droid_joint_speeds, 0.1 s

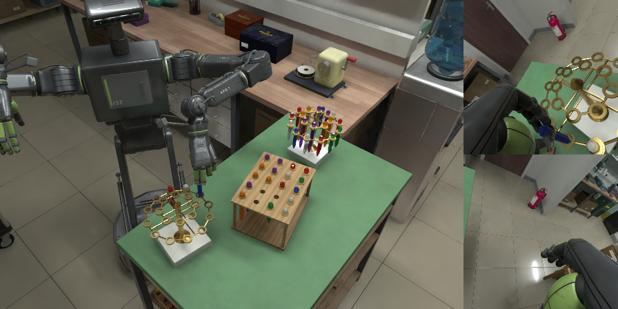R joints 129 68 -82 114 -85 98 -134, 397 -299 414, -1 1 -100, 100 0 -1, 96, tips 15 -12 123, 21 106 124, 4 106 125, -13 107 122, -28 104 102. L joints 114 48 -106 111 72 -69 67, 516 181 236, 0 0 -100, -100 1 0, 10, tips 15 -33 124, 24 -59 125, 7 -58 126, -10 -42 59, -22 -41 53. Torso joints 461. Base. Camera 1297 84 1067, -71 18 -68, 25 97 0

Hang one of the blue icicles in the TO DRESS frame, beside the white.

[-0.01, 0.00, 0.00, 0.01, 0.00, -0.01, 0.00, 0.00, 0.000, 0.000, 0.000, 0.000, 0.000, 0.000, 0.000, 0.000, 0.000, 0.000, 0.000, 0.000, 0.000, 0.000, 0.000, -0.25, 0.02, -0.12, 0.09, -0.35, 0.17, 0.21, 1.00, 0.000, 0.000, 0.000, 0.000, 0.000, 0.000, 0.000, 0.000, 0.000, 0.000, 0.000, 0.000, 0.000, 0.000, 0.000, 0.003, 0.000, 0.000, 0.00]
